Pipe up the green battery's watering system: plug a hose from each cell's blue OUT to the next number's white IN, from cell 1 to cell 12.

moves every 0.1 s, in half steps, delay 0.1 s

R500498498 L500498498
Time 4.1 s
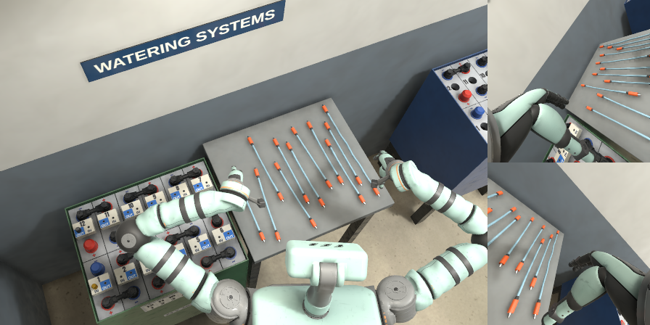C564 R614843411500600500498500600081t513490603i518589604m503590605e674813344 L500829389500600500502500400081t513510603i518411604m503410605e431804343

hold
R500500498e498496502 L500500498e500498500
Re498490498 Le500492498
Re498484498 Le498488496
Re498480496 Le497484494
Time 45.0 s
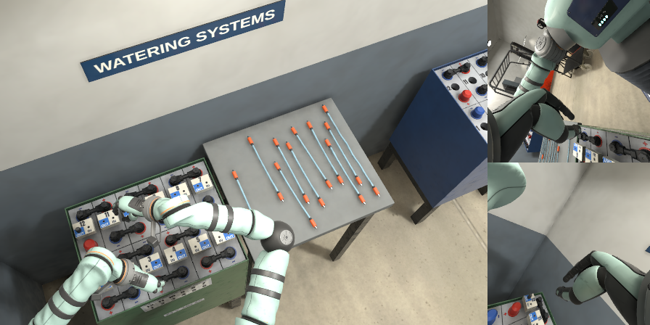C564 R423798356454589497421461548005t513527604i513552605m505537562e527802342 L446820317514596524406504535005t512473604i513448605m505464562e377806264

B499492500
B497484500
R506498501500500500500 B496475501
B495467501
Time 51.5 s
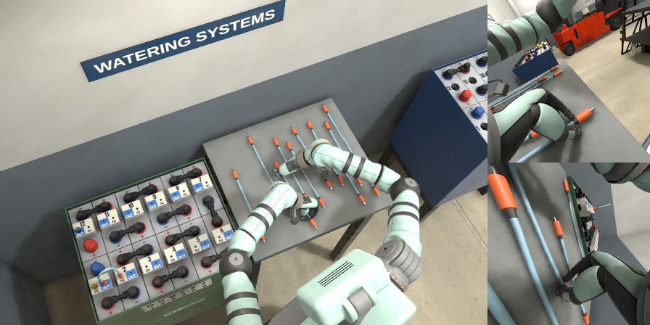C564 R539883430474589538413496451004t512527604i513552605m505537562e633843393 L563882386513595472412498452004t512473604i513449605m505464562e500824328

Lt502489497i502510497m500500498
Lt502483494i503516494m500500497
Rt502499500 Lt501483494i502515494
Rt502502500i500497500 Lt500488496i501510496m500500497
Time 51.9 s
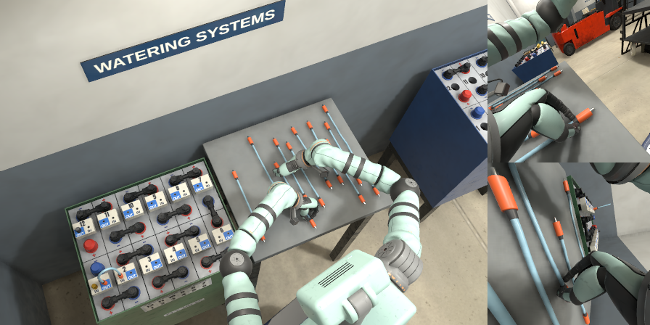C564 R539883430475589538413496451005t511527604i513552605m505537562e633843393 L563883386513595472412498452000t514470603i514453604m505464560e500825328

R500502500t502504500i501495500 Li502509497
R500504500i501494500 Lt500492498i501507498m500500497
Rt501504500i501494500 Lt500494499i500504499
Rt501505500i501493499 Lt500496499i500502499m500500497
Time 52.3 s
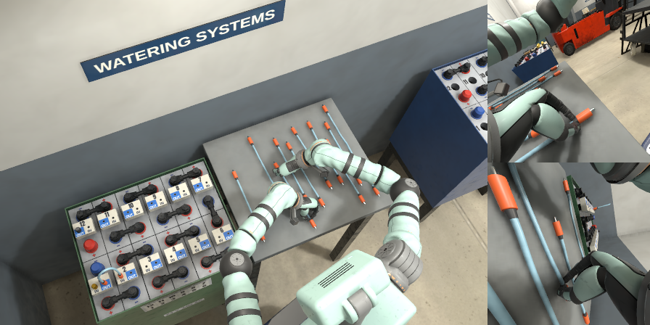C564 R539883430474589538413496451002t511529604i513550606m505537562e633843393 L563883386513595472412498452000t513470604i514453604m505464557e500824328

Rt501503499i501494498 Lt500497500i500502500
Rt502511496i502486495m500500498 L500502498t500498500i500501500m500499500
Rt503518493i504479491m500500497 Lt500499500i500501500m500500502
Rt503520492i504477490 Lm500500503
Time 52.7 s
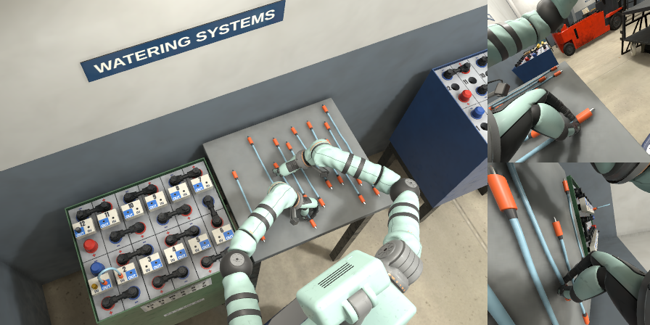C564 R539883430474589538413495451000t512530604i513549606m505537562e633843393 L563882386513595472412498452000t513470604i513452605m505463555e500824328

R502502500m500500497 Lm500500503
R502496500m500500497 Li500501500
R502490500 Li500500501m500500502
R502484498m500500497 Lt499500500m500500502
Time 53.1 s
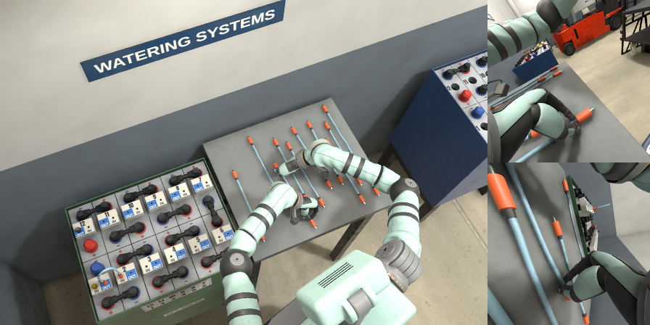C564 R539882430474589538413496451000t512531604i514547606m505537558e633843393 L563882386513595472412498453000t513470604i513452605m505463558e500824328

R500484496t502514495i502484494 Li500499500
R500488496t501509497i501488496m500500498 Lt499498500i500499500
Rm500500498 Lm500500501
R500494498m500500498
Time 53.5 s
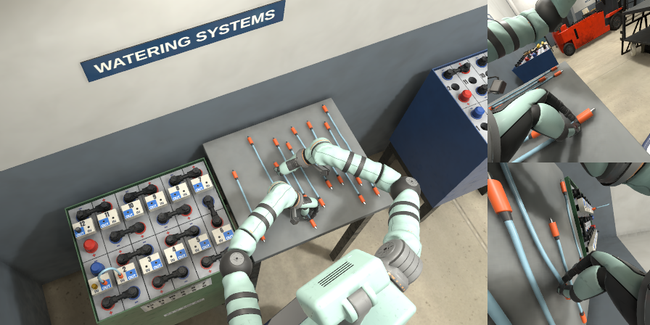C564 R539880430474589538413496451000t513530605i515547606m505537555e633842393 L563882386513595472412498453000t514471604i514452605m505463560e500824328

Rm500501498
hold
Lt499497499i500502499
L500504496t500492498i501507498m500500499
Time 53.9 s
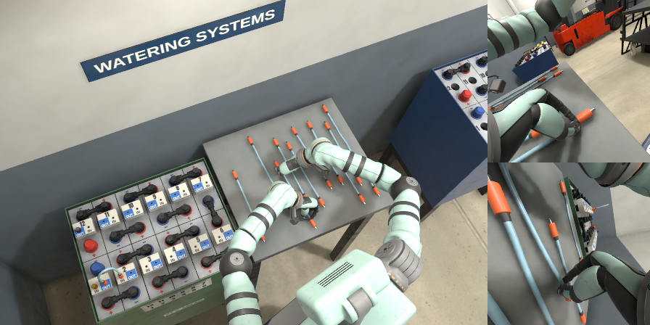C564 R539880430474589538413496451000t512530605i514547606m505538553e633842393 L563882386513595472412498452000t514470605i514452605m505463561e500824328

L500506496t501485495i502514495m500500497
Lt501481493i503518493
Lm500500497
Lt501481492i503517492m500500497
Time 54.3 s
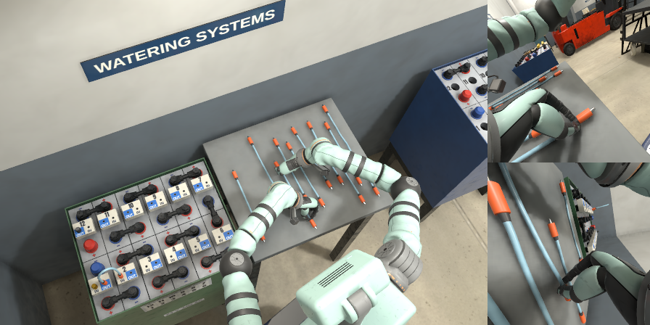C564 R539880430474589538413496451000t512530605i514547606m505538553e633842393 L563882386513595472412498452000t513470604i514453605m505463558e500824328

Li503517492
Lm500500498
Lm500500498
Rt502512496i502487495 L501502494
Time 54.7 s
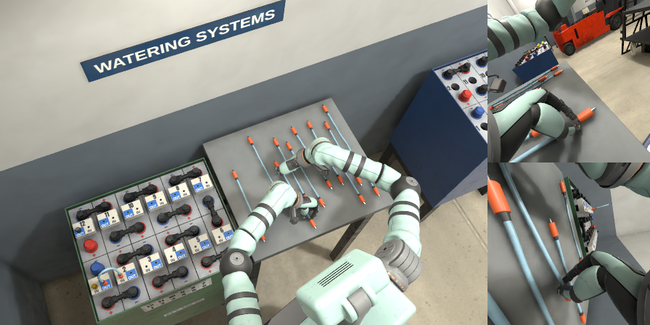C564 R539880430474589538413496451000t512530605i514547606m505538553e633842393 L563883386513595472412498452000t515470604i516453605m505463555e500824328

Rt502514495i503485494 L501496494
Rt502512496i502487495 L501492494m500499498
Rt501514495i501485494 L499488494
Rt500510497i499489496 Lt499486495i499512495
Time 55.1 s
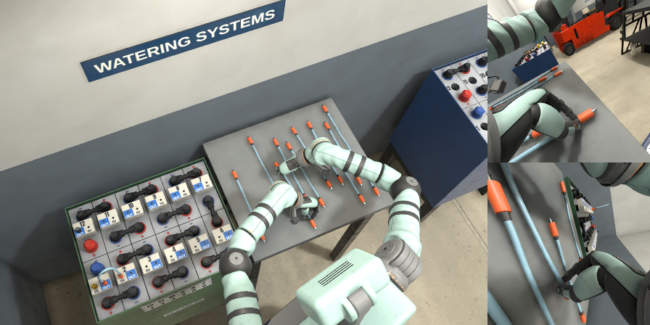C564 R539880430474589538413496451000t513530604i514547606m505538553e633842393 L563882386513595472412498452000t515470604i516453605m505462553e499824328

Rt501512496i501487495 L501494494t499488496i499511496
Rt502514495i503485494 Lt500486495i501512495
Rt501510497i502489496 Lt500491497i501508497
R500494498t501512496i502487495 L500494496t501489496i502510496m500500501
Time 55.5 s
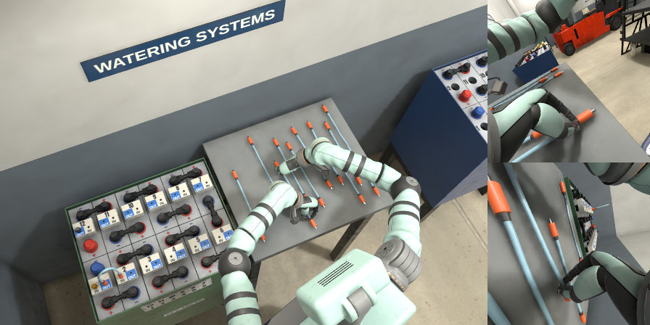C564 R539880430474589538413496451000t512530604i514547606m505538553e633842393 L563881386513595472412498453000t514470604i514453605m505462552e499824328

R498484500t502519493i503480491m500500501 L498482498500500502500t501482493i502517493
R496470500498500498500t503523490i504476488 L496470500502500504500t502478490i504521490
R492454503494504497500t504528487i506472485 L490456497505502506500t502475489i502523488
R486442505491508495500t505532484i507468481m500500499 L479442494507506509500t503471486i499525486
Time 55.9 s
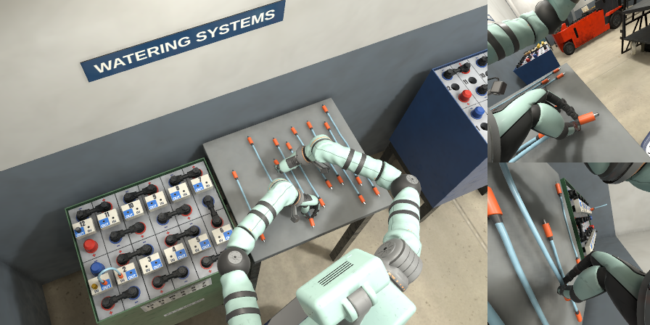C564 R538876431475590537413496452000t512531604i514546606m505538554e633840394 L562877386511596473412496453000t513469604i518454605m505462553e498821329

R478432506487514493500t503525488i505474486 L459430492509514513500t506468482i504530481
R475424506485524493500t503523490i505476488 L440422486510522517500t508464478i507534476
R472424503483528494500 L428422483510526519500t509460474i509537472m500500499e465438489
R470428497483530494500 L424426479512528521500t510458470i510540468e462440486
